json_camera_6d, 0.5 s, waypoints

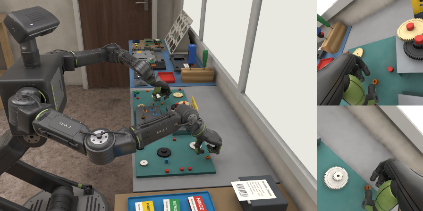R 184 185 1070, -3 87 49, 96 -11 25, 12, tips 17 28 106, 17 65 108, 6 44 75, -10 40 66, -22 39 60. L 16 -24 1435, -1 87 49, -81 28 -52, 11, tips 17 -28 106, 18 -65 108, 6 -43 74, -10 -40 66, -22 -39 59. Base. Camera 715, 2 -87 -49
{"right": {"position": [0.184, 0.185, 1.070], "rotation": [-0.270, -0.482, 0.834, 0.963, -0.111, 0.247], "gripper": 0.012, "thumb": [0.017, 0.028, 0.106], "index": [0.017, 0.065, 0.108], "middle": [0.006, 0.044, 0.075], "ring": [-0.010, 0.040, 0.066], "little": [-0.022, 0.039, 0.060]}, "left": {"position": [0.016, -0.024, 1.435], "rotation": [0.586, 0.401, -0.704, -0.810, 0.278, -0.516], "gripper": 0.011, "thumb": [0.017, -0.028, 0.106], "index": [0.018, -0.065, 0.108], "middle": [0.006, -0.043, 0.074], "ring": [-0.010, -0.040, 0.066], "little": [-0.022, -0.039, 0.059]}, "base": [0.000, 0.000, 0.000]}

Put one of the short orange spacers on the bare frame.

{"right": {"position": [0.186, 0.195, 1.072], "rotation": [-0.269, -0.482, 0.834, 0.963, -0.110, 0.247], "gripper": 0.012, "thumb": [0.017, 0.028, 0.105], "index": [0.017, 0.066, 0.108], "middle": [0.006, 0.044, 0.075], "ring": [-0.010, 0.041, 0.066], "little": [-0.021, 0.039, 0.059]}, "left": {"position": [0.016, -0.014, 1.441], "rotation": [0.584, 0.402, -0.705, -0.811, 0.276, -0.515], "gripper": 0.011, "thumb": [0.017, -0.028, 0.106], "index": [0.017, -0.065, 0.108], "middle": [0.006, -0.043, 0.074], "ring": [-0.010, -0.041, 0.066], "little": [-0.021, -0.039, 0.060]}, "base": [0.000, 0.000, 0.000]}
